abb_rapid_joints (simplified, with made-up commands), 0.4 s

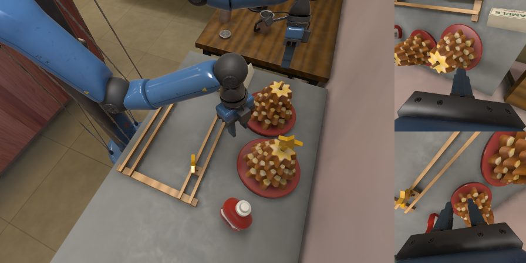R joints -12 19 97 -5 -103 50, 575 -129 170, 23 -3 -97, 62 77 12, 36. L joints 2 42 61 22 -98 -6, 688 155 199, 9 -37 -92, 15 92 -36, 0. Torso joints 828. Base. Camera 554 -456 712, -16 45 -88, 96 28 -3
T_ROB_R: MoveAbsJ [-12.0,18.8,97.1,-4.8,-103.2,50.1], v10, fine, tool0;
T_ROB_R: g_MoveTo 36.0;
T_ROB_L: MoveAbsJ [2.2,42.2,60.8,22.4,-97.8,-5.7], v10, fine, tool0;
T_ROB_L: g_MoveTo 0.0;
Set_torso [828.5];
Set_base [0.0,0.0,0.0];

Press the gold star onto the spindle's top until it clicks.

T_ROB_R: MoveAbsJ [-8.9,11.9,104.5,-10.5,-107.2,61.1], v200, fine, tool0;
T_ROB_L: MoveAbsJ [3.1,41.6,61.8,22.5,-98.5,-6.3], v30, fine, tool0;
Set_base [0.0,0.2,0.0];
